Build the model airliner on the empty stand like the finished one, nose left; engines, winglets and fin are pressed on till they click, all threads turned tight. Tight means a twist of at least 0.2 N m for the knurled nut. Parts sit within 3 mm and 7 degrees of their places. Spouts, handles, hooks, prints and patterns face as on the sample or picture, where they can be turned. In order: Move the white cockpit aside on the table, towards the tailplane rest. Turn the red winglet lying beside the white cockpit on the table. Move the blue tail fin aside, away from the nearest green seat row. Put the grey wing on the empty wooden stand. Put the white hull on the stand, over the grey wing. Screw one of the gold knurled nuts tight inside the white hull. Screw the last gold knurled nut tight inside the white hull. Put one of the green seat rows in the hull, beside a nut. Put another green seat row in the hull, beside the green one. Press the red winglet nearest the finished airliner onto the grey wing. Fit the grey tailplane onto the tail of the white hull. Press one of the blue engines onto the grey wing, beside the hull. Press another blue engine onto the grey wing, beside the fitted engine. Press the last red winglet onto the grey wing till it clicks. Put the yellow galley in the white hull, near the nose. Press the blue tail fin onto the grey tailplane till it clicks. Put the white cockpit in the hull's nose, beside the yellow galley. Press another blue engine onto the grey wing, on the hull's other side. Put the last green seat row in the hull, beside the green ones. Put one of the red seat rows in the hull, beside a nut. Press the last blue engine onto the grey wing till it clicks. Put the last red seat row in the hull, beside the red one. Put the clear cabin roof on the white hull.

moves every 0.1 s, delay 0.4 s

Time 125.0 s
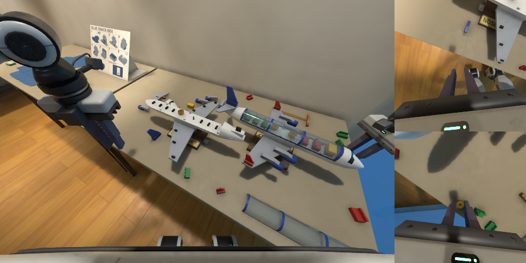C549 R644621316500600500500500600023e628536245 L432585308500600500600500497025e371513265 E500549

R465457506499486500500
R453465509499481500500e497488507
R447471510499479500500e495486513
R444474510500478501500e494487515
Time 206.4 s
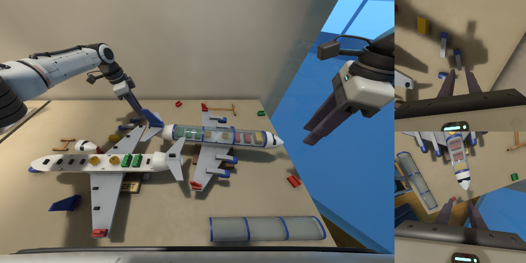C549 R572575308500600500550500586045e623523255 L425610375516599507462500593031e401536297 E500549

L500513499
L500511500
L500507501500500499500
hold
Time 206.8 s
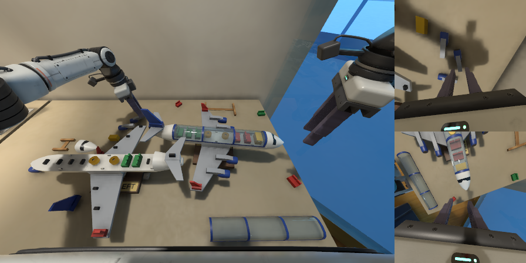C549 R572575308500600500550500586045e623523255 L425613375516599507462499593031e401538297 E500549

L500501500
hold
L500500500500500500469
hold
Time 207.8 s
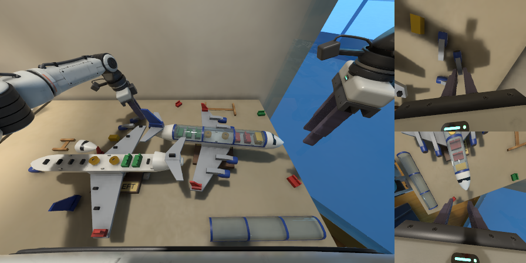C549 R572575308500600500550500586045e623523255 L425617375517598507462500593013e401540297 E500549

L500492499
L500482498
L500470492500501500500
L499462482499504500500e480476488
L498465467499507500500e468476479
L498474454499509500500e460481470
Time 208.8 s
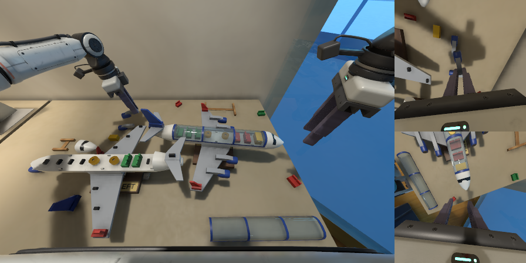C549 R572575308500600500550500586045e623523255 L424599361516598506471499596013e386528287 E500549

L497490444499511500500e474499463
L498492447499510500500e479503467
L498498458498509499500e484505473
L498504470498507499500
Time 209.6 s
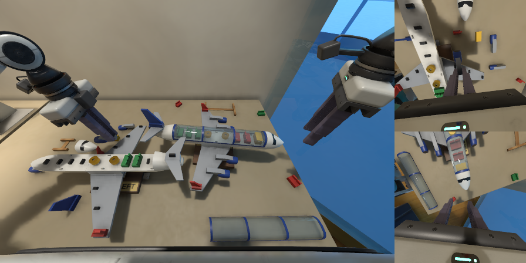C549 R572575308500600500550500586045e623523255 L422592318518598501500499600013e363529259 E500549

hold
hold
L500504500500501500500
L501508500
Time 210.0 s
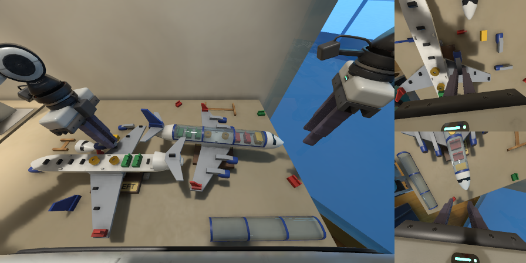C549 R572575308500600500550500586045e623523255 L422595317518598500500500600013e362530258 E500549

L501509500
L500508500
L500508500
L500509500
L500511500
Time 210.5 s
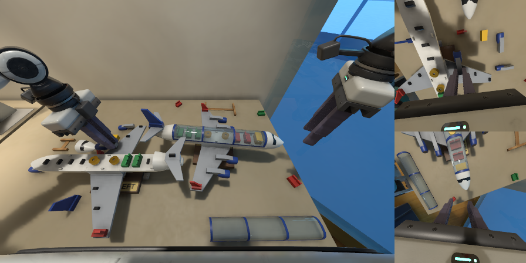C549 R572575308500600500550500586045e623523255 L422598317518598500501500600013e363530258 E500549

L500513500
L500513500
hold
hold
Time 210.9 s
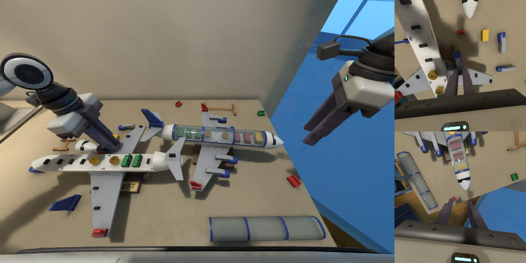C549 R572575308500600500550500586045e623523256 L422600317518598501501499600013e362531259 E500549

L500509500
L500505500
L500502500
L500499500
L500498500
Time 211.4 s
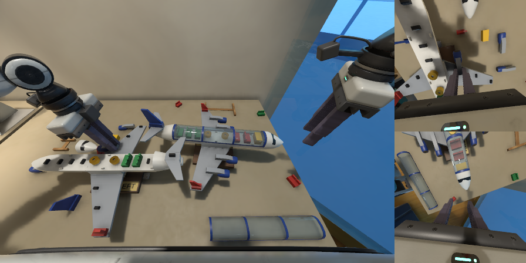C549 R572575308500600500550500586045e623523256 L422599317518598500501499600013e362531259 E500549

hold
hold
L500500500
hold
hold
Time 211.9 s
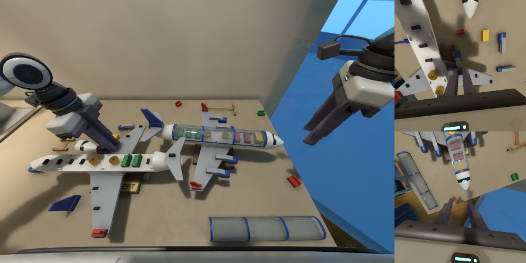C549 R572575308500600500550500586045e623523255 L422599317518598500501500600013e362531258 E500549

hold
L500500500500500500510
hold
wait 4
L500490501500499500500
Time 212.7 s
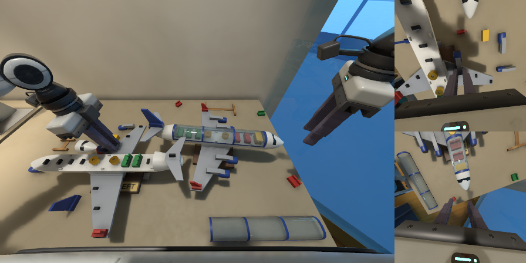C549 R572575308500600500550500586045e623523255 L422599317518598500501500600023e362531258 E500549

L502480504499496501508
L505478518497485502500
L509481533495474503500
L512489542495467504500
L513497545495464504500e530486538
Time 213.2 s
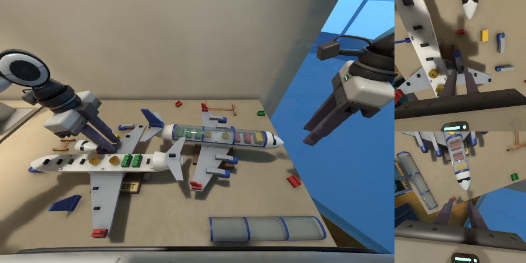C549 R572575308500600500550500586045e623523255 L422595318518598500498500600023e363530259 E500549

L513504545496463504500
L513507546497463504500
L512514545497462504500
L512519546498462504500
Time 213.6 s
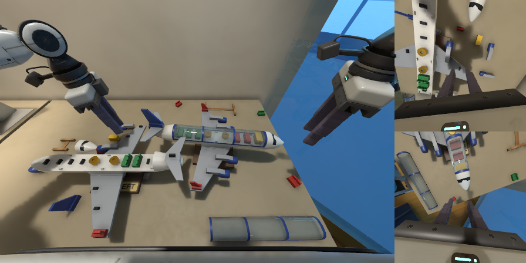C549 R572575308500600500550500586045e623523255 L427590334512599499453506588031e374524275 E500549

L512523546499463505500e546507531
L512525544499464505500e551512529
L510526538500469504500e547517522
L507527530501476503500
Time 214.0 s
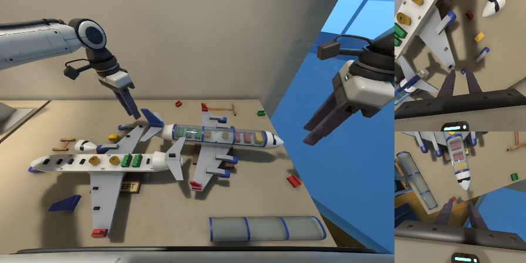C549 R572575308500600500550500586045e623523255 L433595355506600499412506547031e391524290 E500549

L504522518501486502500
L501517508501494501500
L499510503
hold
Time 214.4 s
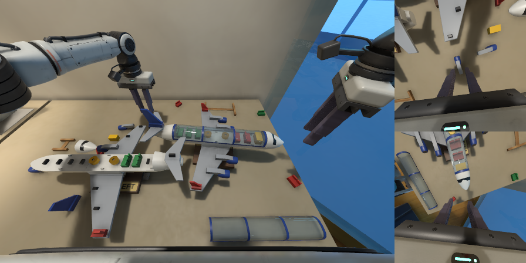C549 R572575308500600500550500586045e623523255 L438605371501600499400501502031e413531301 E500549

hold
hold
L499506500
L499511499
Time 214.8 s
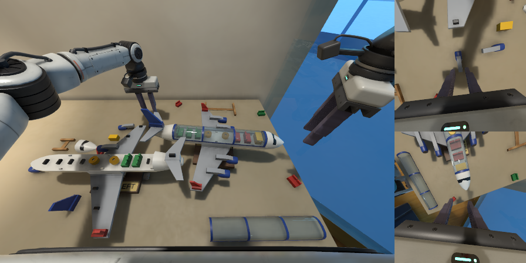C549 R572575308500600500550500586045e623523255 L438610373500600500400500497031e416534302 E500549

L500514499
L500513500
L500511500
L500508500
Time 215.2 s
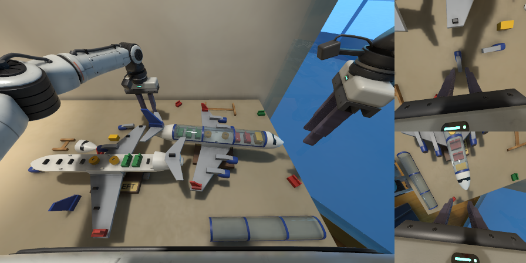C549 R572575308500600500550500586045e623523255 L438612373500600500400500497031e416536302 E500549

L500504500
hold
L500500500501500500469
hold
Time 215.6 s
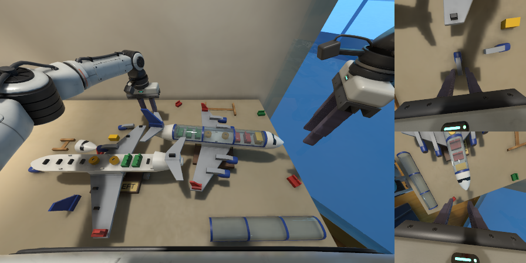C549 R572575308500600500550500586045e623523255 L438617373500600500400500497031e416538302 E500549

L500499500500500500500
hold
L500500500
hold
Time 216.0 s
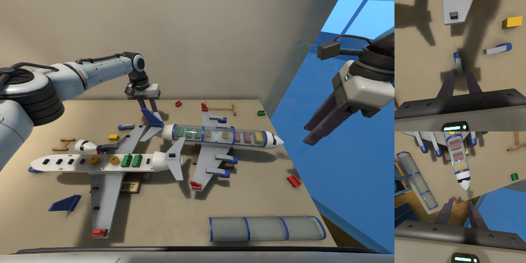C549 R572575308500600500550500586045e623523255 L438618373500600501400500497031e415538302 E500549

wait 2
L500491500
L500479499500501500500
L499464495500505500500e490478496
L497455489500512500500e483470493
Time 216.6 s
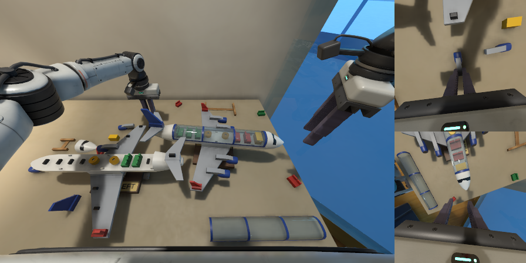C549 R572575308500600500550500586045e623523255 L438617373500600500400500497013e416538302 E500549

L495455478499523500500
L494463469499532500500
L493474465499535500500
L492484464499536500500e467488480
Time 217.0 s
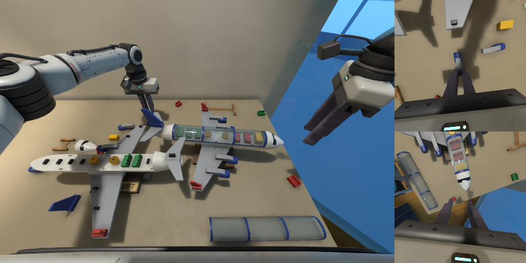C549 R572575308500600500550500586045e623523255 L438606371500600501400500503013e411529300 E500549

L492490465499537500500e470492480
L493493465499537500500e472497480
L493494465499537500500e474499480
L492494465499537500500e475500479
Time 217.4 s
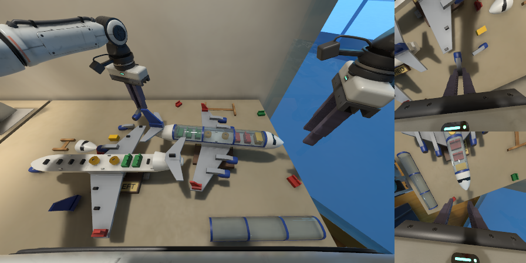C549 R572575308500600500550500586045e623523255 L435591358500600501413499548013e395521291 E500549

L492493465499537500500e477500479
L493496467499535500500e480503481
L495510476499526500500e485507486
L497523486499515500500e490510492
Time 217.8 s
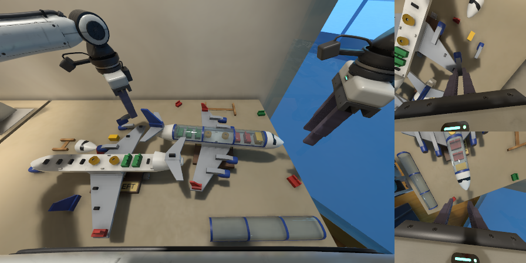C549 R572575308500600500550500586045e623523255 L431588342500600501453499588013e382520282 E500549

L498523493499507500500e495508497
L499516498
L500508500
hold
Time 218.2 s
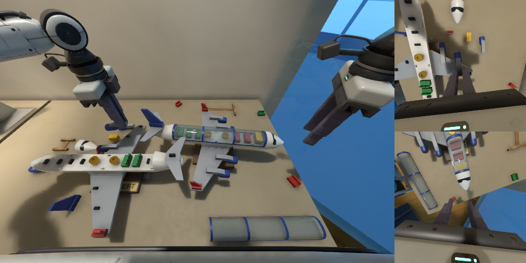C549 R572575308500600500550500586045e623523255 L428590330500600501496499600013e375522276 E500549

L500501500
hold
hold
L501503500
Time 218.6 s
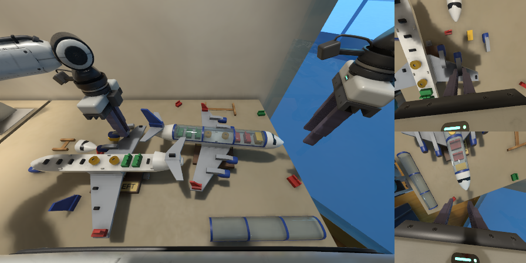C549 R572575308500600500550500586045e623523255 L428596329501600500500500600013e375524276 E500549

L501507500
L500509500
L500509501501501500500
L500509500
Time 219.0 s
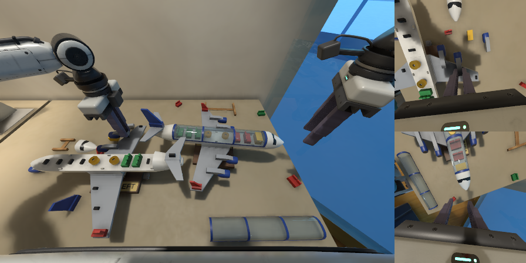C549 R572575308500600500550500586045e623523255 L428596329501600500500500600013e375524276 E500549

L500509500
L500512500
L500514500
L500514500
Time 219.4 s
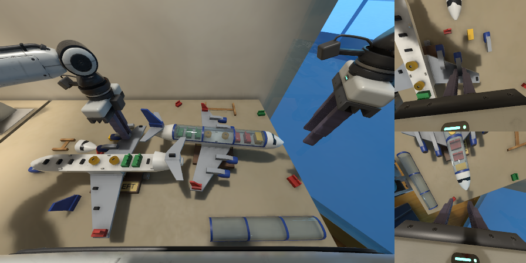C549 R572575308500600500550500586045e623523255 L428600329500600501501499600013e375526276 E500549

hold
hold
L500510500
L500506500
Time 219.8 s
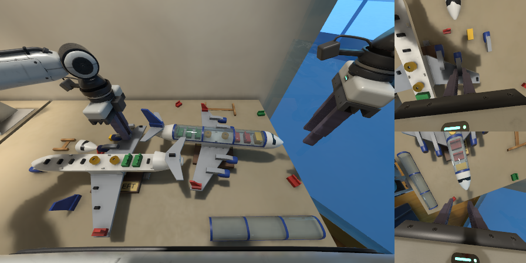C549 R572575308500600500550500586045e623523256 L428600330500600501501499600013e375526277 E500549

L500502500
L500499500
hold
hold
L500499500500500500510
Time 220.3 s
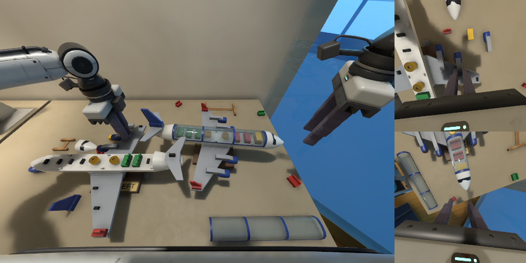C549 R572575308500600500550500586045e623523255 L428600329500600501501499600013e375526276 E500549

hold
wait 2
L500499500
hold
hold
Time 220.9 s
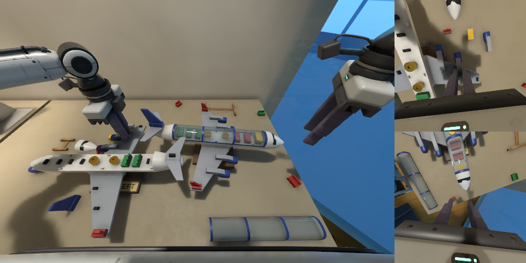C549 R572575308500600500550500586045e623523255 L428600329500600501501499600015e375526276 E500549

hold
L499491500500498500500
L497481499500495500508
L488476497500484500500
L479475495499473500500e491490485
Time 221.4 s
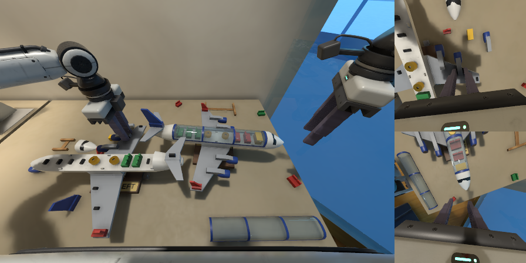C549 R572575308500600500550500586045e623523255 L428600329500600501501499600023e375526276 E500549

L474481494499466500500e489491482
L472489494500463500500
L472496493500463500500
L472501494499463500500
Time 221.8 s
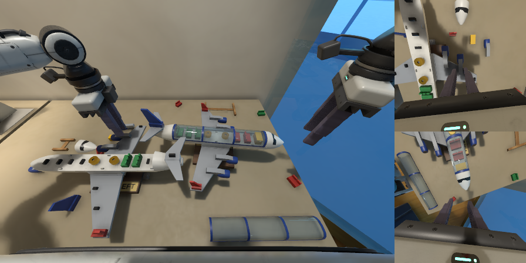C549 R572575308500600500550500586045e623523255 L423590328500600501477500597024e372523272 E500549

L472507494499463500500
L472512494500463500500
L472519494500464500500
L473525494499465501500e492507485
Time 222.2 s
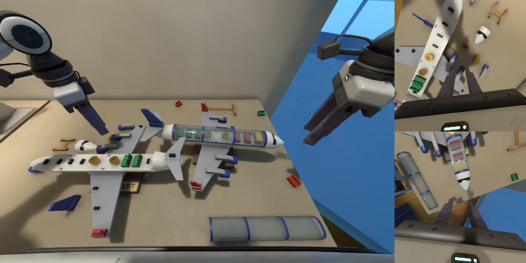C549 R572575308500600500550500586045e623523255 L411587325501600501428500569031e367523264 E500549

L479531495499472501500
L486533497500481500500
L492528498500490500500
L497518500501496500500
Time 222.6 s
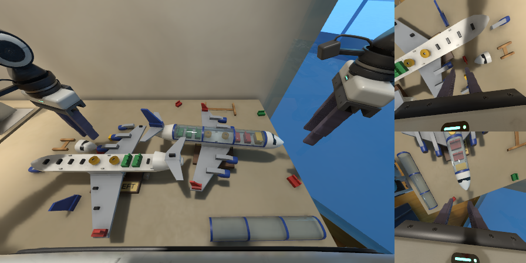C549 R572575308500600500550500586045e623523255 L398595323500600500402500520031e362528257 E500549

L500508500
hold
hold
hold
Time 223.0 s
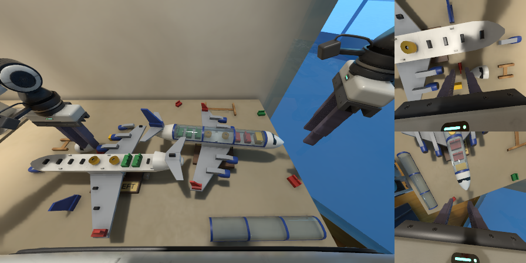C549 R572575308500600500550500586045e623523255 L394607322500600500400500501031e361531255 E500549

hold
hold
L500500501
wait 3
L501507500499500500500
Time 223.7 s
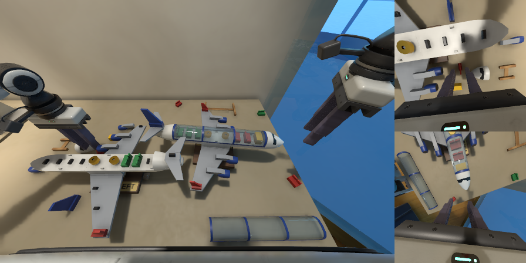C549 R572575308500600500550500586045e623523255 L394607322500600501400500501031e361531255 E500549

L501515500
L500519500
L500520500
L500519499
L500517500
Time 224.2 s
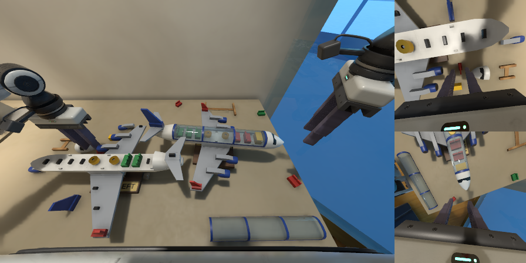C549 R572575308500600500550500586045e623523255 L395609322500600500400500502031e361532256 E500549

L500513500
L500509500
L500504500
L500501500
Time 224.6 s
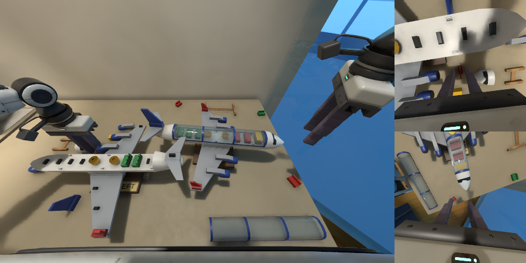C549 R572575308500600500550500586045e623523255 L394618322500600500400500501031e362534257 E500549

L500500500500500500469
hold
hold
hold
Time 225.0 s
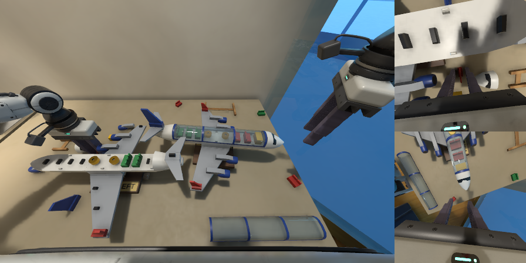C549 R572575308500600500550500586045e623523255 L394621322500600500400500502031e362535257 E500549

hold
hold
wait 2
L500491500
L500479500e499491496
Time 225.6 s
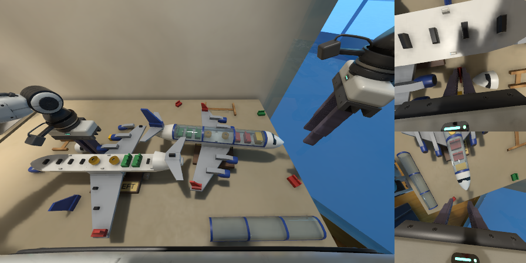C549 R572575308500600500550500586045e623523255 L394621322500600500400500502013e362535257 E500549

L502464500500502500500
L505452502500505500500
L514450507500514500500
L524454512499525501500
L531464515499532501500
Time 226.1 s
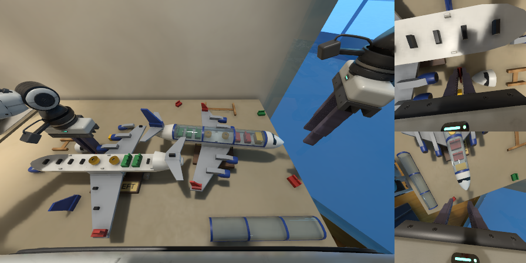C549 R572575308500600500550500586045e623523255 L394615322500600500400500502013e361532256 E500549

L534474516500536500500e517484526
L534483517500537500500e519485526
L535490517500536500500
L535496517500536500500
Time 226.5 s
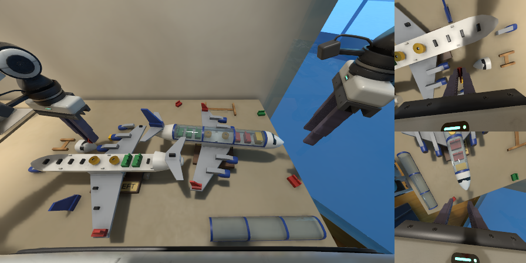C549 R572575308500600500550500586045e623523255 L402594326500600500405500530013e366526263 E500549

L535500517501537499500
L535504517501537499500
L533508516501535500500e523500523
L528512514500530500500e521500519
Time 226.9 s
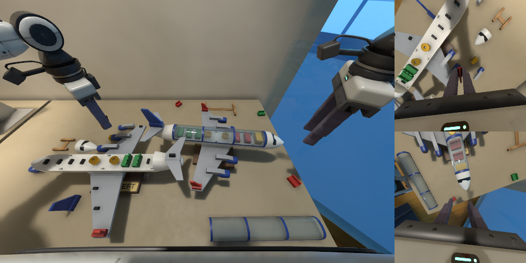C549 R572575308500600500550500586045e623523255 L418587333499600499435500576013e375521275 E500549

L521514510500523500500
L511515505501512499500
L503513502
L500508500500500500500
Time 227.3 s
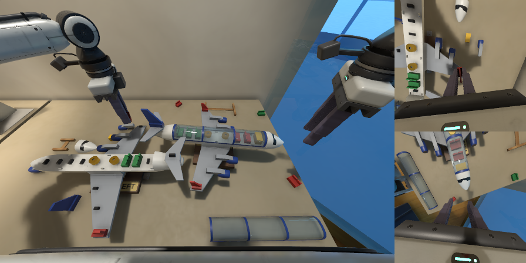C549 R572575308500600500550500586045e623523255 L433590340499600500484500599013e385521285 E500549

hold
hold
hold
hold
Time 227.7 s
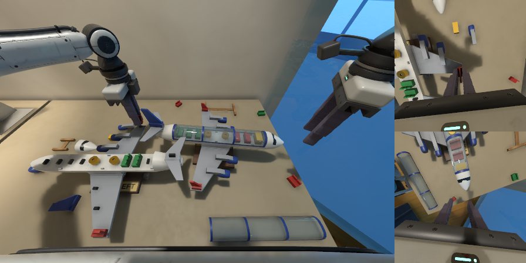C549 R572575308500600500550500586045e623523255 L437596342500600500500500600013e387524287 E500549

hold
L499504500
L499508500
L500510499
L500509499
L500509500
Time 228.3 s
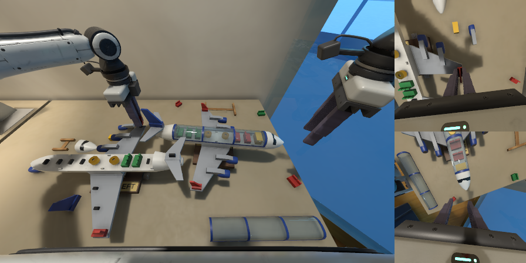C549 R572575308500600500550500586045e623523255 L437596342499600500500500600013e387524287 E500549

L500509500
L500512500
L500515500
L499516500
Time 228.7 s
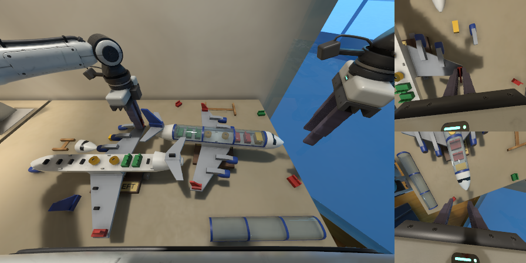C549 R572575308500600500550500586045e623523255 L437600342499600500500500600013e386526287 E500549

hold
hold
L499510500
L499506500
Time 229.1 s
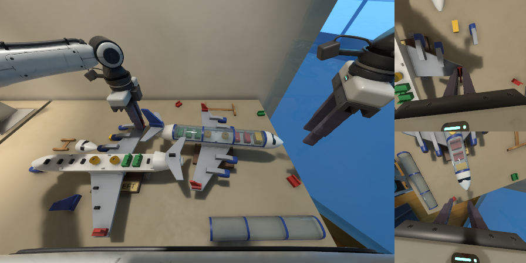C549 R572575308500600500550500586045e623523256 L437600343499600501500499600013e386526288 E500549

L500502500
L500499500
L500498500
hold
